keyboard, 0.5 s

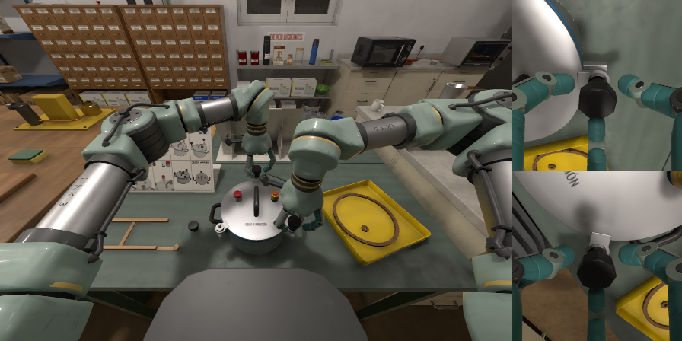R 101 401 240, 0 100 0, 83 0 56, 46, tips 0 -31 146, 27 16 147, -27 15 146. L 3 401 445, 0 100 0, -52 0 86, 45, tips 0 31 146, 27 -15 146, -26 -15 146. Base. Head 0 42. Camera 569, 0 68 74, 100 0 0

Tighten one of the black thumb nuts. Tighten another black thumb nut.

R> s1 q55 x1 L> q55
